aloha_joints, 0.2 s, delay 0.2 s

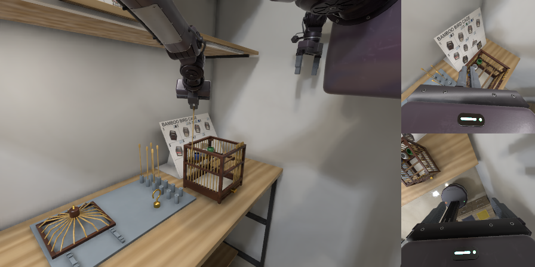R joints -17 139 23 111 -68 42 138, 439 -312 528, 0 0 -100, 0 -100 0, 110. L joints 85 74 -100 121 -27 -18 92, 545 184 386, 65 -39 -65, -53 -85 -2, 7. Torso joints 944. Base. Camera -112 544 487, 83 -50 -27, -51 -86 4
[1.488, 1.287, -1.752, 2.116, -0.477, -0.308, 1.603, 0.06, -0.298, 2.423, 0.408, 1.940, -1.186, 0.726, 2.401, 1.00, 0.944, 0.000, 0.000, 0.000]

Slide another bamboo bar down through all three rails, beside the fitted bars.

[1.557, 1.181, -1.730, 2.223, -0.576, -0.271, 1.654, 0.04, -0.301, 2.423, 0.408, 1.939, -1.184, 0.724, 2.401, 1.00, 0.945, 0.000, 0.000, 0.000]
